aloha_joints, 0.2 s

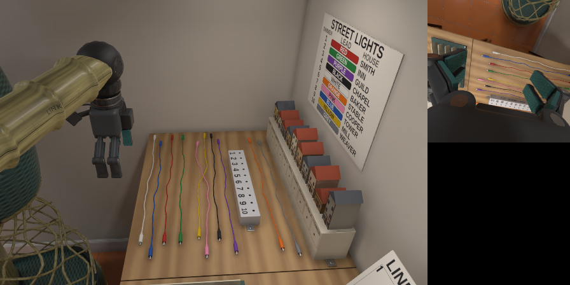R joints 157 72 47 135 -61 -93 73, 454 -322 282, -2 1 -100, 28 96 1, 112. Torso joints 559. Base. Camera 483 -939 718, 27 79 -55, 95 -32 1
[2.733, 1.249, 0.822, 2.356, -1.062, -1.625, 1.275, 1.00, 0.559, 0.000, 0.000, 0.000]

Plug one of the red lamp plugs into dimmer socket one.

[2.735, 1.214, 0.786, 2.353, -1.042, -1.582, 1.309, 1.00, 0.559, 0.000, 0.000, 0.000]
